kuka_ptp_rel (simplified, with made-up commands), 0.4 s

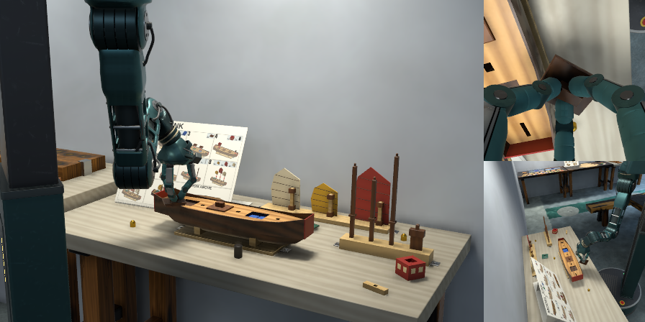R joints -66 13 105 -39 -102 -118, 293 316 874, 0 0 -100, -99 16 0, 10, tips 0 -12 152, 12 7 152, -12 7 152. Torso joints 706. Base. Camera -227 -1280 1377, 40 89 -24, 91 -41 0

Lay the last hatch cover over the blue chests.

PTP_REL {A1 10.73, A2 2.35, A3 -2.96, A4 -1.50, A5 -2.73, A6 4.45}
GRIP(0.0)
SET_middle({middle_x 0.5, middle_y 1.0, middle_z -0.3})
